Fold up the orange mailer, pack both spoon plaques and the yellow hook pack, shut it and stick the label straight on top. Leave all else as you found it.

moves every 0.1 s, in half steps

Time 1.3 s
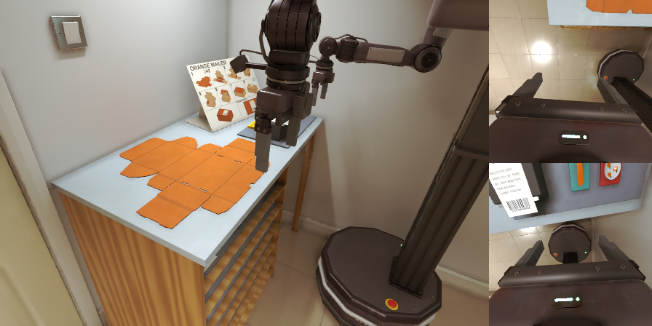C530 R584587535500600500555500584110e674537524 L519559363500600500555500584110e583447367

R503498500 L506498501
B500501500
B501505500
L503498500 B502510501
B502516502
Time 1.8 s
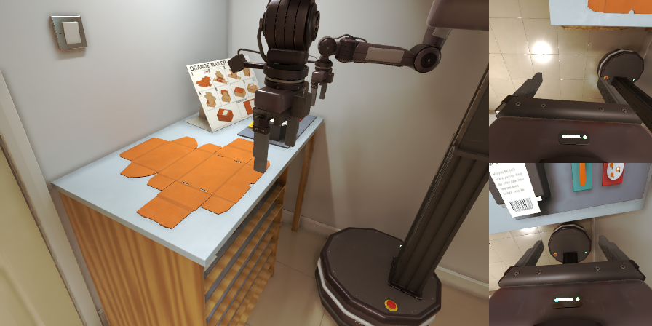C530 R582587533500600500555500584110e673537522 L518559361500600500555500584110e581448366

B503521502
B504526502
B505530503
B505534503
B506537503
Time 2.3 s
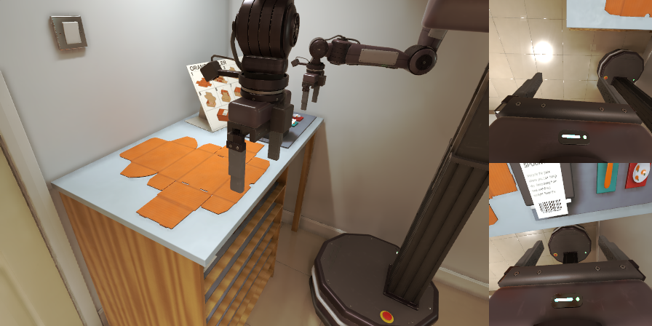C530 R570587519500600500554500584110e662537511 L508559347500600500554500584110e572448354

B507541504
B507545504
B507548504
B507550505
B508551505
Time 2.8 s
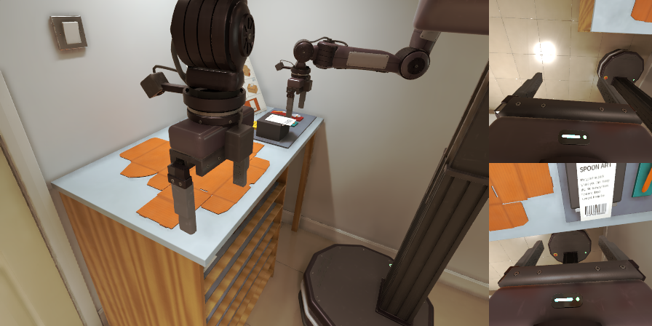C530 R552587498500600500552500585110e644537492 L492560324501600500552500585110e557448333

B508553505
B508554505
B509555505
B509555505
B508554505
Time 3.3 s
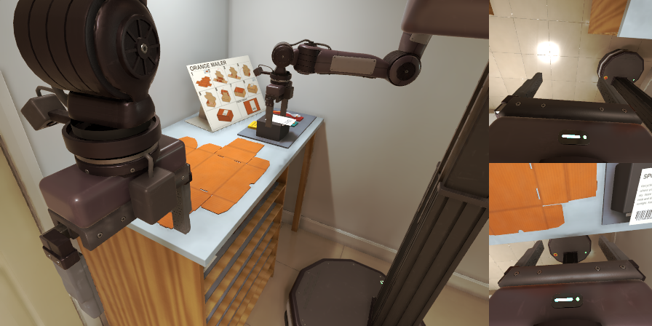C530 R531587473500600500551500586110e624537469 L475559298500600500551500586110e540447308

B508553505
B508552504
B508550504
B508547504
B507545504
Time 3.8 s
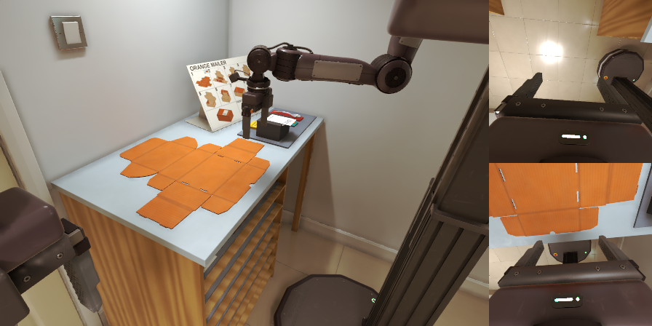C530 R512587450500600500549500587110e605537447 L459560274500600500549500587110e523447285

B506542504
B506538504
B505534503
B505530503
B504525502
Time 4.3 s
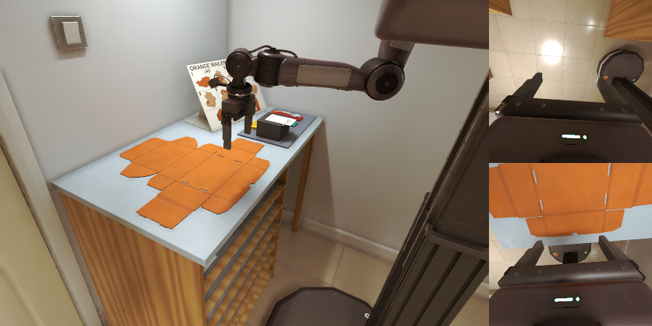C530 R500587433500600500548500588110e592537430 L448560257500600500548500588110e512447268

B503520502
B502516501
B502511501
B501506501
hold
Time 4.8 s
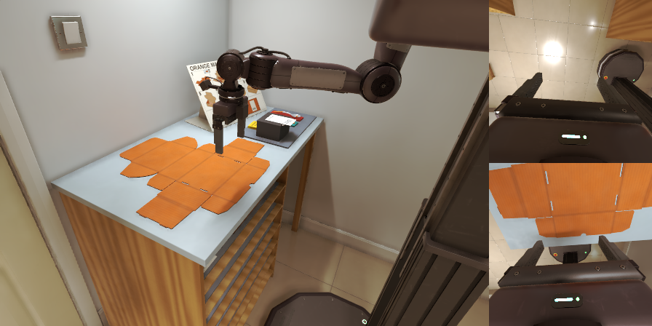C530 R495587428500600500548500588110e586537424 L445560251500600500548500588110e508447261

hold
hold
hold
hold
hold
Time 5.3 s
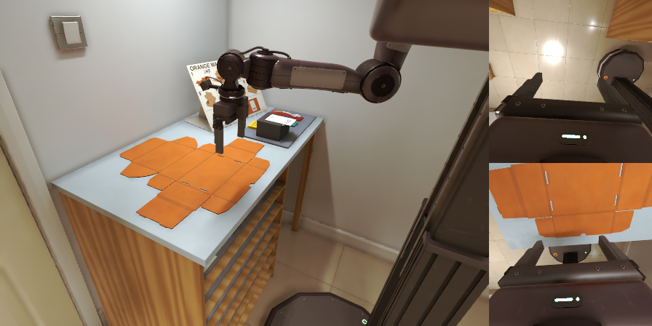C530 R496587428500600500548500588110e586537424 L445559251500600500548500588110e508447261

R497496502501500502500
R486488511505498506500
R469478519511496514500
R450466524517494522500
R434454529519492528500
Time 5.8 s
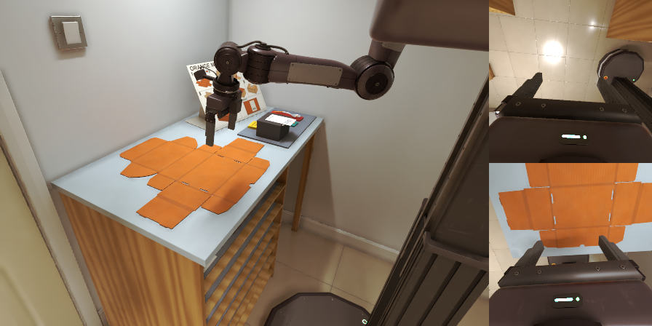C530 R488582431490599508545497589110e584536429 L445559251500600500548500588110e508447261

R421442526521488534500
R413430522524484540500e470482566
R412420518523482543500e467474579
R419418510520478542500e465464583
R427420501518474542500e468456586
